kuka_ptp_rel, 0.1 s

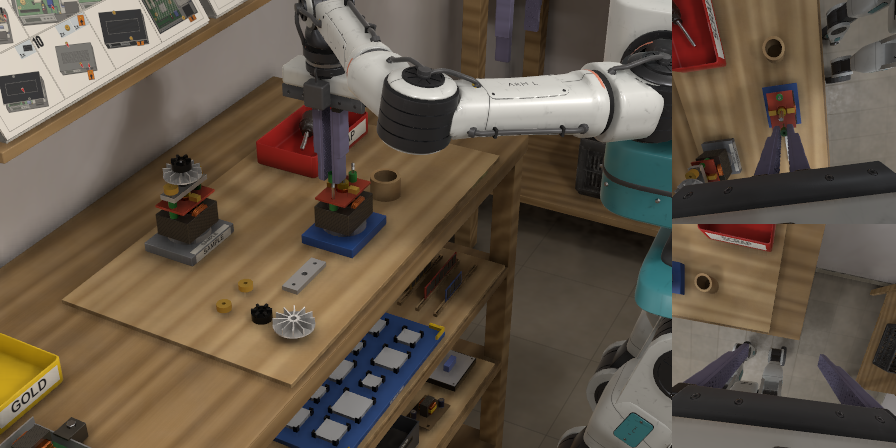R joints 107 43 -83 119 -70 100 -101, 355 -153 205, 0 0 -100, 0 -100 0, 128. L joints 101 49 -94 95 97 -93 -47, 487 263 135, 0 0 -100, -100 4 0, 12. Torso joints 360. Base. Camera -198 1517 955, 40 -74 -54, -89 -46 -3

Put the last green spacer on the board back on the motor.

L: PTP_REL {A1 -0.08, A2 -0.03, A3 -0.03, A4 0.01, A5 -0.05, A6 0.08, A7 0.04}
L: GRIP(8.0)
